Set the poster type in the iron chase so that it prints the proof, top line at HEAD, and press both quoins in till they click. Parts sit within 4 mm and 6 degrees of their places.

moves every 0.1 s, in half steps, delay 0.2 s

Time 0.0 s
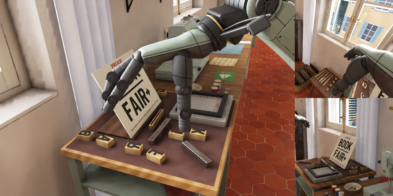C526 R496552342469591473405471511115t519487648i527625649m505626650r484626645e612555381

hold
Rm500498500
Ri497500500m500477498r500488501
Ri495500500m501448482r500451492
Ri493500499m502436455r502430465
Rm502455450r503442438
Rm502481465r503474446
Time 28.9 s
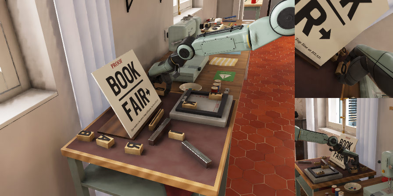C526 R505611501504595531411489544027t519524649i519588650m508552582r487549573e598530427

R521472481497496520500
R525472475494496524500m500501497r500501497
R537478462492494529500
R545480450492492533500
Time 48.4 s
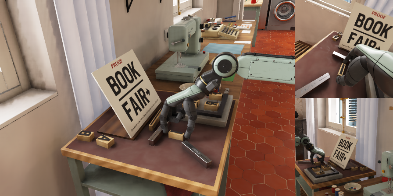C526 R515614417487596474410499545036t520518649i520594650m508553590r487548580e633555395

Rt500505500i500494500
Rt500502499i500496499m500500499
Rt500507498i501492498m500500497r500500498
Rt501512498i502488498m500499496r500500496
Rt501513498m500500496
R500488500t501513498i501488498m500500496r500500496
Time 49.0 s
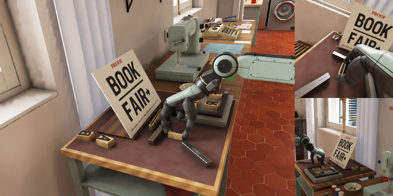C526 R515614417487596474410499545028t520524649i520589650m508553589r487548579e633555395

R500468500m500500496r500500497
R509450507506502504500m500500496r500500497
R528442521520502513500m500500496r500501497
R546446534538504519500
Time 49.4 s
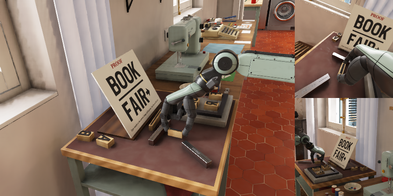C526 R515610417487596474411499545027t520525649i520589650m508552583r487549574e633555395

R558462544551506525500m500500496r500501497
R567476555547502522500
R573490566530500510500m500501497r500501497
R573498576513500499500
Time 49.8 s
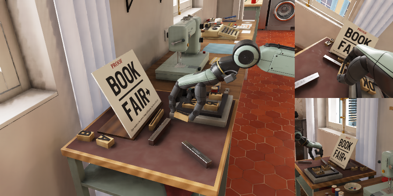C526 R523599426472596500414475544027t520525649i519589650m508552579r487550571e649558389

R573502581504498494500
R566502575491496488500m500501500r500501499
R553502563474496482500
R541500555461494479500
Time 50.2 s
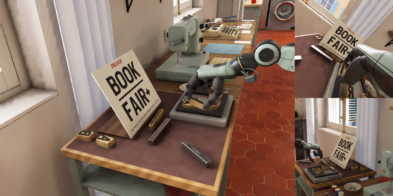C526 R539598442469594512414467539027t520525649i519589650m508553576r487551568e659558385

R538500552458494480500
R537502550459494484500
R530504538471496488500
R517506521486498493500
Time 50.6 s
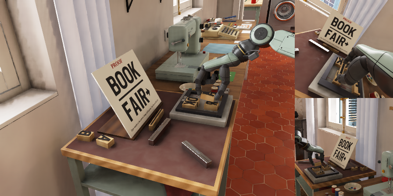C526 R550598454482597487409489541027t520525649i519589650m508554576r487551567e650558393

R507508508
hold
R500502500
hold
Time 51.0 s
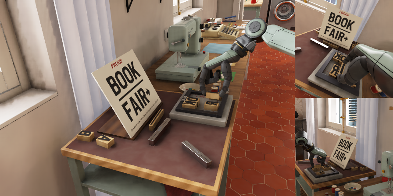C526 R555599459488596473408499539027t520525649i519589650m508554576r487551567e645557401

hold
hold
R501500502499500496500
R500502504497500493500
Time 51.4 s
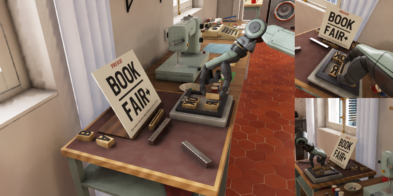C526 R555600459488596473408499540027t520525649i519589650m508554576r487551567e645557401

R500506504495498493500
R499512503496498495500
R501516502
R502520499
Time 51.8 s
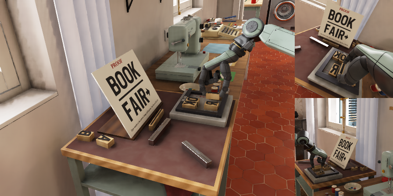C526 R555600460492595471408504539027t520525649i519589650m508554576r487551567e644556403

R501518497
R499516498
R499514496
R499510496
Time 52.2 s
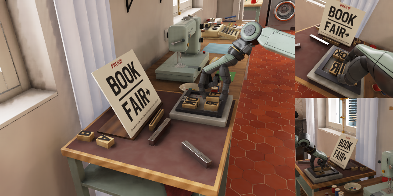C526 R555604460493595471408505539027t520525649i519589650m508554576r487551567e643556403

R499508498
R500506500
hold
hold
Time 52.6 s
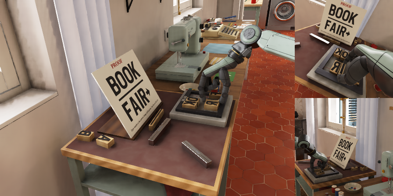C526 R555607459493595471408505539027t520525649i519589650m508554576r487551567e644556403

Rt500506499i501494499
Rt499500500i500500501
Rt500499500i500501500
hold
